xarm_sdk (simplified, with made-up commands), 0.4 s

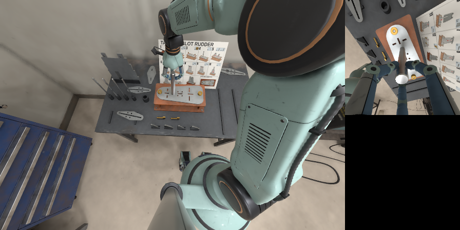R 438 233 1019, 0 0 -100, 62 -79 0, 19, tips 0 -17 147, 14 7 146, -16 9 146. Base. Camera 29 213 1500, 37 2 -93, 5 -100 0
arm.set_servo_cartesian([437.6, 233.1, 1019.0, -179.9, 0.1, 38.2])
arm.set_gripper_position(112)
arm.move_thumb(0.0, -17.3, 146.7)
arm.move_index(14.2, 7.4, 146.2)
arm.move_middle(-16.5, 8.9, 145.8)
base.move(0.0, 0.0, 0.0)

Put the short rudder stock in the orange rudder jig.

arm.set_servo_cartesian([438.8, 234.1, 1003.6, -179.9, 0.0, 38.7])
arm.set_gripper_position(23)
arm.move_thumb(-1.0, -0.9, 138.5)
arm.move_index(-2.4, -3.9, 135.7)
arm.move_middle(2.4, -4.7, 133.1)
base.move(0.1, -0.1, 0.0)
